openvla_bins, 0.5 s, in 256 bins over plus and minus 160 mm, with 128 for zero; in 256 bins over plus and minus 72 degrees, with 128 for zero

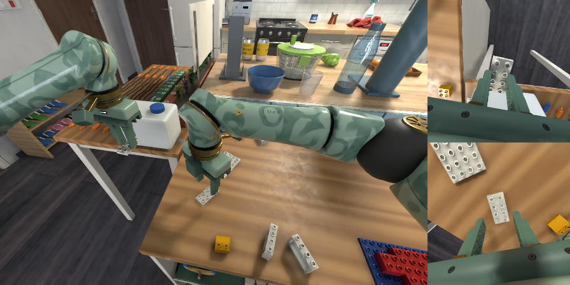R -18 106 441, 0 74 67, 70 48 -53, 45. L -235 -3 458, 0 74 67, -96 -19 20, 24. Base. Head 10 42. Camera 435, 0 -74 -67

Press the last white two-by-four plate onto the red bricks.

129 151 150 128 127 127 105 128 128 128 128 128 128 0 128 128 128 128 128
